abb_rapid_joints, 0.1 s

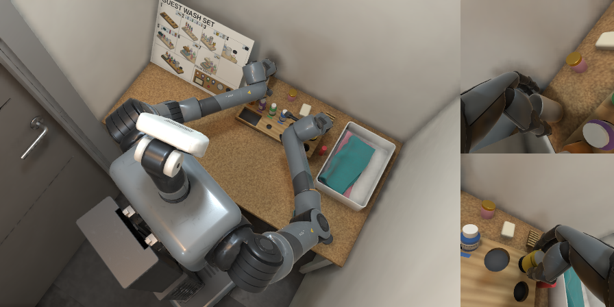R joints 41 15 -63 67 10 -58 68, 632 3 86, -2 0 -100, 100 1 -2, 35, tips 17 20 124, 26 70 125, 6 72 124, -14 66 121. L joints 21 20 -22 69 -3 -54 32, 647 302 70, -3 21 -98, -99 -13 0, 76, tips 16 -1 124, 28 -93 125, 6 -93 125, -17 -93 121. Torso joints 814. Base. Camera -6 -244 1408, 24 27 -93, 76 -66 0
T_ROB_R: MoveAbsJ [40.6,15.1,-62.5,67.4,9.7,-58.4,68.1], vmax, fine, tool0;
T_ROB_R: g_MoveTo 34.6;
T_ROB_R: Set_thumb [16.7,20.1,123.5];
T_ROB_R: Set_index [25.6,70.3,124.7];
T_ROB_R: Set_middle [5.6,72.1,124.1];
T_ROB_R: Set_ring [-14.3,66.1,120.5];
T_ROB_L: MoveAbsJ [20.5,20.1,-21.8,68.8,-3.2,-54.3,32.3], vmax, fine, tool0;
T_ROB_L: g_MoveTo 75.6;
T_ROB_L: Set_thumb [16.4,-0.7,123.9];
T_ROB_L: Set_index [27.8,-92.7,124.8];
T_ROB_L: Set_middle [5.6,-92.8,124.8];
T_ROB_L: Set_ring [-16.7,-92.7,121.4];
Set_torso [814.0];
Set_base [0.0,0.0,0.0];

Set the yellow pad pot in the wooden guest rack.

T_ROB_R: MoveAbsJ [41.0,14.4,-63.0,64.7,9.9,-55.3,67.3], vmax, fine, tool0;
T_ROB_R: g_MoveTo 20.0;
T_ROB_R: Set_thumb [18.5,35.3,120.6];
T_ROB_R: Set_index [24.7,61.4,122.7];
T_ROB_R: Set_middle [5.6,67.1,123.1];
T_ROB_R: Set_ring [-13.8,66.1,120.5];
T_ROB_L: MoveAbsJ [20.5,20.1,-21.9,68.6,-3.2,-54.1,32.4], vmax, fine, tool0;
T_ROB_L: Set_thumb [16.6,-1.3,123.9];
T_ROB_L: Set_index [27.3,-92.5,124.8];
T_ROB_L: Set_middle [5.6,-92.7,124.7];
T_ROB_L: Set_ring [-16.3,-92.9,121.4];
